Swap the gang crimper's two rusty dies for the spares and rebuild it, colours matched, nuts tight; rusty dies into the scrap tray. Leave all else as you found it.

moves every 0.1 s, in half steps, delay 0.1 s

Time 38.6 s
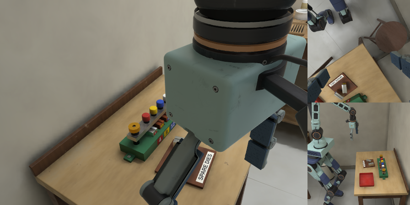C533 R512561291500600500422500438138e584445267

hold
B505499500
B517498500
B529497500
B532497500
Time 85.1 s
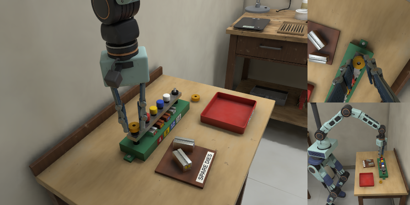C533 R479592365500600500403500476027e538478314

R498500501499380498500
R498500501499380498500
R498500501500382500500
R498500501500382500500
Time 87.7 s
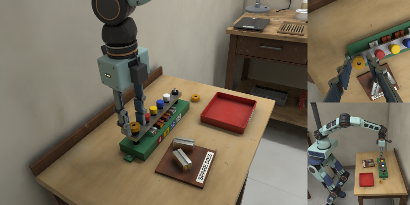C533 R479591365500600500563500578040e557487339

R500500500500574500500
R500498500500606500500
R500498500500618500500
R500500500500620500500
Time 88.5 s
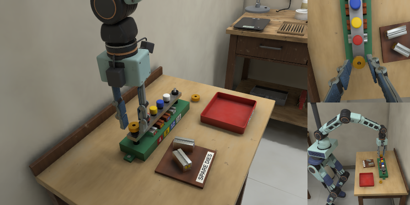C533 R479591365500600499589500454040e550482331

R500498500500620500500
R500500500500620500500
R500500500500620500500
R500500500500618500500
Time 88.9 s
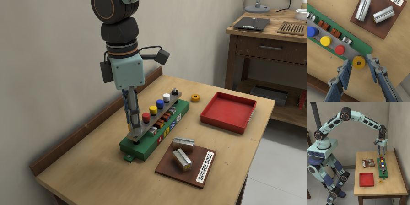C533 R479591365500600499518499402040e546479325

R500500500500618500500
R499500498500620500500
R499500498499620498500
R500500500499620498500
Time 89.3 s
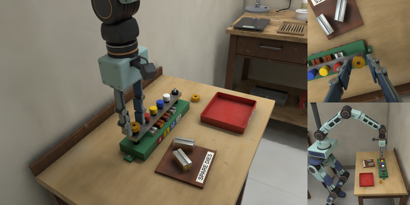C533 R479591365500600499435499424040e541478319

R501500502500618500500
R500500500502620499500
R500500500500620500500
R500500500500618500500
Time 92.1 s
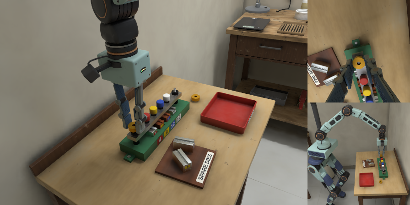C533 R479591365501600500409501542027e534479311

R500500500500378500500
R500500500500380500500
R500500500500382500500
R500500500498382501500e526504533
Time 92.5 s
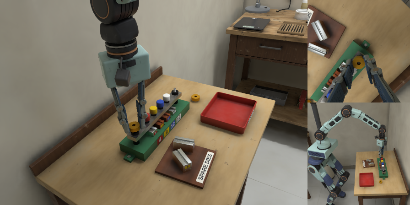C533 R479591365500600500411500455027e539478316

R498500501498380501500
R498500501500380500500
R498500501500380500500
R498500501498380501500
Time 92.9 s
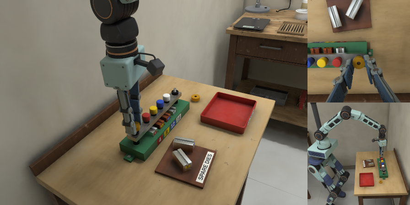C533 R479591365500600500479500402027e544479322

R498500501500382500500
R498500501500382500500
R498500501500378500500
R498500501500380500500
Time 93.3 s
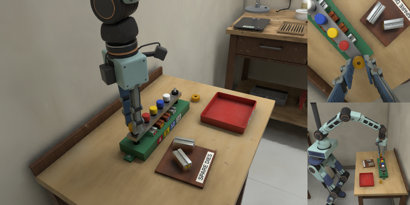C533 R479591365500600500563500422027e549480328

R498500501499382498500
R498500501499380498500
R498500501499380498500
R500500500497380499500
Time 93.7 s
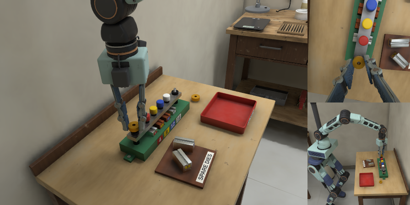C533 R479591365500600500600500501027e553483333

R500500500499380498500
R500500500500408500500
R500500500500454500500
hold
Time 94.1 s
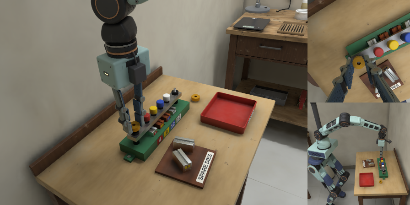C533 R479591365500600500567500574027e556486338

hold
R500500500500500500513
hold
hold
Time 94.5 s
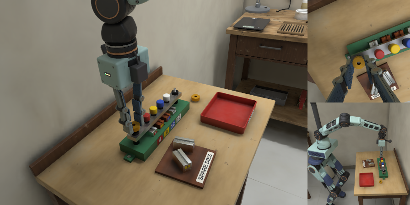C533 R479591365500600500563500578029e556487338

R500502500
R500502500500508500500
R500500500500550500500
R499500498500596500500
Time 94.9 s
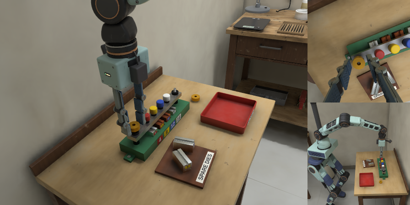C533 R479591365500600500565500576040e556487338

R499500498500616500500e485486482
R500498500500618500500
R501500502500620500500
R500500500500620500500
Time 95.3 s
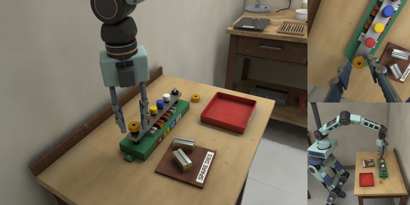C533 R479591365500600499600500507040e553484334

R500500500500620500500
R500500500500618500500
R500498500500618500500
R500498500500620500500
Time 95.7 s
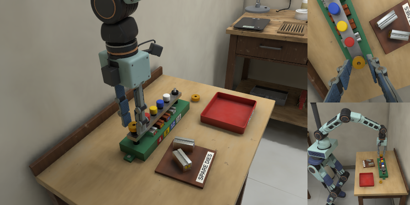C533 R479591365500600499568500427040e549481329

R500500500502622499500
R500500500502618499500
R500500500500620500500
R500500500500620500500
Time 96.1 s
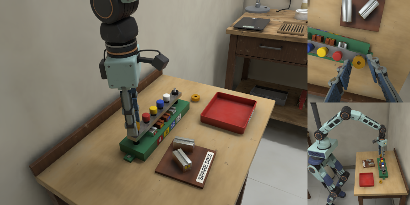C533 R479591365500600500485500401040e544479323

R500500500500620500500
R499500498500620500500
R502500499500618500500
R500500500500618500500
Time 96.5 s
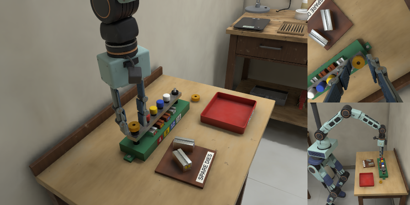C533 R479591365500600500413500450040e540478317

R500500500500618500500
R500500500500620500500
R500500500500622500500
R500500500500620500500
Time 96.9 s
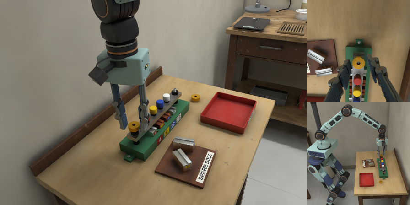C533 R479591365500600500407500536040e535478312

R500502500500618500500
R500502500500618500500
R500500500499618498500
R502498499499620498500
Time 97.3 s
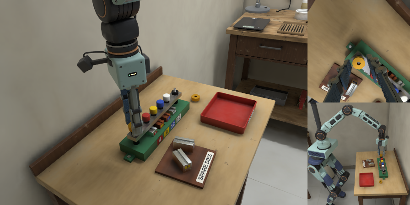C533 R479591365500600500470500595040e530480306

R500500500500622500500
R500502500500612500460
R500500500500570500500
hold
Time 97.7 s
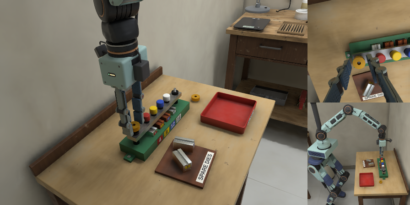C533 R479591365500600499554501584039e526482301

hold
hold
hold
R500500500500492500500
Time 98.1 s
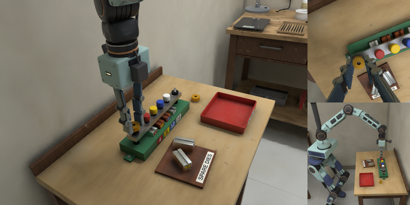C533 R479591365500600500563501577027e525483301

R500500500500452500500
R500500500500410500500
R500500500500392500500
R500500500500386500500
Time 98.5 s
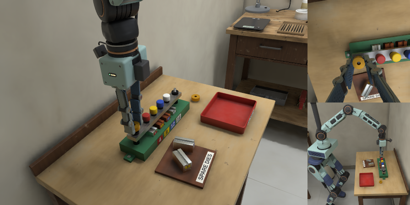C533 R479591365500600500533500594027e527482303

R500500500500386500500
R500500500500386500500
R500500500501384502500
R500500500501384502500
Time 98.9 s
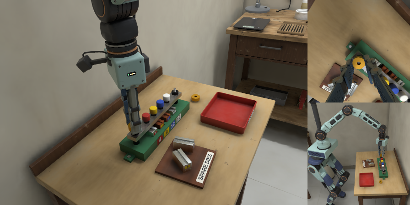C533 R479591365500600500451501587027e531480307

R500500500500386500500
R500500500500386500500
R500500500501386502500
R500500500500386500500
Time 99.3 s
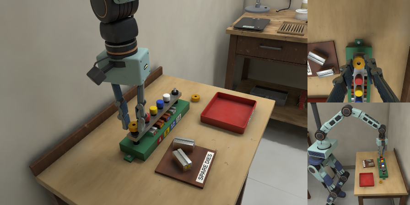C533 R479591365500600500402501520027e536478312

R500500500500388500500
R500500500498386501500
R498500501498384501500
R498500501500384500500
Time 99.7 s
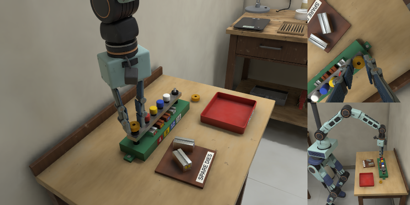C533 R479591365500600500421500439027e540478318

R498500501500386500500
R498500501498388501500
R498500501500386500500
R498500501500386500500
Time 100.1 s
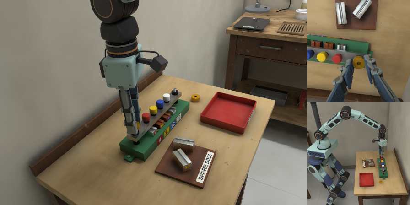C533 R479591365500600500494500400027e545478323

R498500501500386500500
R498500501500384500500e523514530
R498500501499384498500
R497500499499388498500
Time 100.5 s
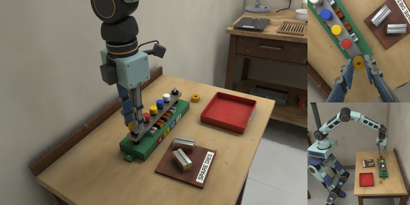C533 R479591365500600500572500431027e549480329

R497500499498386501500
R499498498498386501500
R499496498499386498500
R499494498499386498500
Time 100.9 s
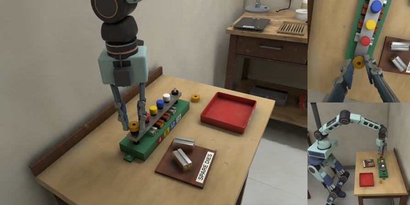C533 R479591365500600500600500509027e553483334

R500492500499386498500
R500490500499394498500
R500494500500434500500
hold
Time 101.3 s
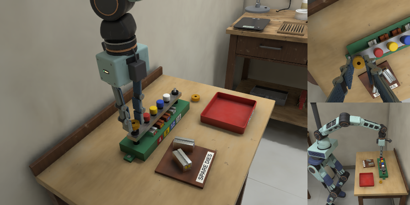C533 R479589365500600500560500580027e557486338

R500502500498496501500
hold
hold
hold
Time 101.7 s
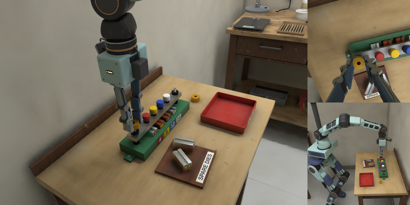C533 R479589365500600499551501586027e557487339

hold
hold
R502500499
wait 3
R498484494500510500500
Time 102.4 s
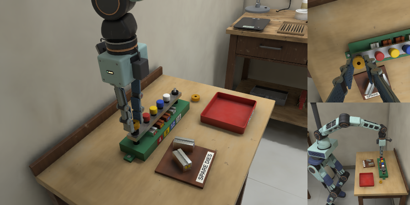C533 R479590365500600499552501586027e557487339

R498468488500524500500
R497476467500542500500
R497502446500562500500
R493532429500584500500
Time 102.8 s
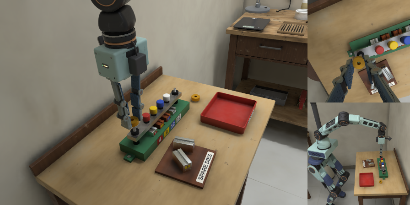C533 R479585362499600499566501575027e557483336

R491552423500600500500
R494568437499602498500
R497574454500594500500
R497566473500574500500
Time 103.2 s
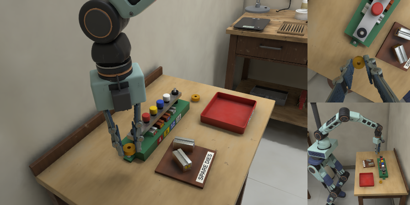C533 R477596347500600500599500516027e550479328

R498550488500550500500
R499536498500526500500
R500528500
R500516500
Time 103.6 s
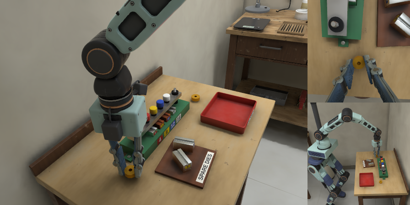C533 R477608343501600500597499476027e544483326

R500508500501500502517
hold
hold
hold
